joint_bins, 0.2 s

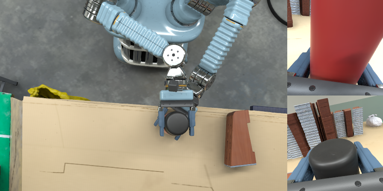R joints -27 35 36 68 72 -56 75, 639 98 235, 99 10 -7, 10 -100 0, 77. L joints -17 11 -5 111 137 19 20, 636 84 54, 86 -48 -14, -49 -87 0, 78. Torso joints 235. Camera 632 -3 1139, -10 -1 -99, -9 100 0

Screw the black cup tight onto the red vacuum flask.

111 142 119 107 122 97 128 181 128 128 128 128 128 128 128 184 128
